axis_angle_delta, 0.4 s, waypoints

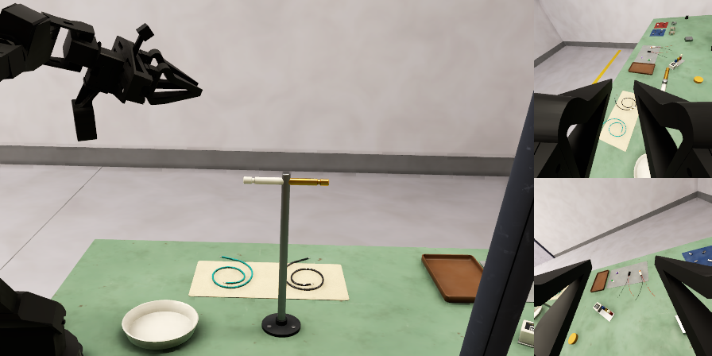R 255 -495 327, 91 36 -21, 27 -89 -38, 66. L 316 341 356, 55 -76 -36, -84 -50 -22, 23. Camera -438 110 487, 94 15 -31, 16 -99 2

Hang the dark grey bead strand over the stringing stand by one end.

right position: 0.0 0.0 0.0
left position: 5.9 -0.6 -6.6; rotation: 0.73 -0.55 -0.39 31.6
